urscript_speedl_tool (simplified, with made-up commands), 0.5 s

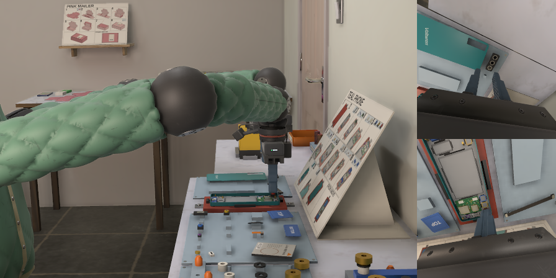R 150 410 1483, 0 100 0, 3 0 100, 0. L 166 379 1683, 1 100 -5, 99 0 17, 28. Camera 1269, 0 19 98, 100 3 0

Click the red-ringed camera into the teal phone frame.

right: speedl(in_tool([0.000, 0.000, 0.016, 0.00, 0.00, 0.00]), a=5)
right: rq_move(255)
left: speedl(in_tool([0.000, 0.000, 0.000, 0.00, 0.00, 0.00]), a=5)
left: rq_move(189)
